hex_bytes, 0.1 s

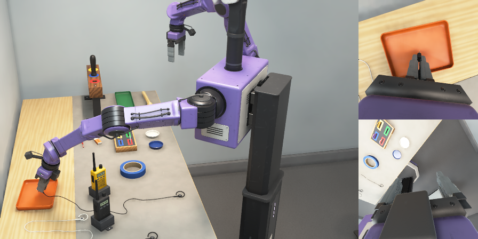R -1 750 2134, 0 100 0, 45 0 89, 94. L -531 1113 1571, -37 92 11, 29 0 96, 9. Base. Camera 1161, 1 45 89, 100 -2 0

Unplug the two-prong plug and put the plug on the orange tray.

8008008008008008000007F3800829800800800FFF800800800
